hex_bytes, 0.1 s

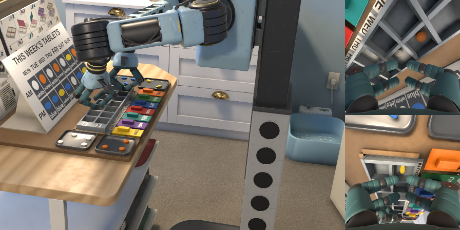R -140 678 1582, -3 96 -28, 99 0 -10, 12, tips 19 -14 109, 19 14 110, -19 13 108, -19 -13 109. L -226 682 1468, -10 98 15, -83 0 -55, 13, tips 19 14 109, 19 -15 110, -19 -13 109, -19 12 109. Base. Camera 1492, 2 43 90, 100 -3 0

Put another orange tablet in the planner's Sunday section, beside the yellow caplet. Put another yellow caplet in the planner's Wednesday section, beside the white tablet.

82C8337AA7D77FF773E128008008008008008008007FD80D8008008008318167B48007DB800E21800800800800800800800800800800800800800800800
